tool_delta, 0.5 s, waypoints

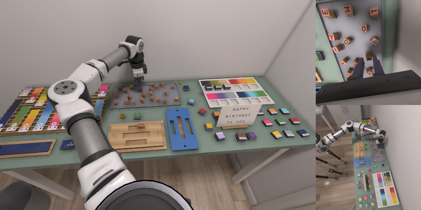R -99 518 614, 0 100 0, -20 0 98, 25. Base. Head -13 48. Camera 571, 0 74 67, 100 0 0

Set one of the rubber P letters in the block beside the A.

R501501522499500498500 B500500500
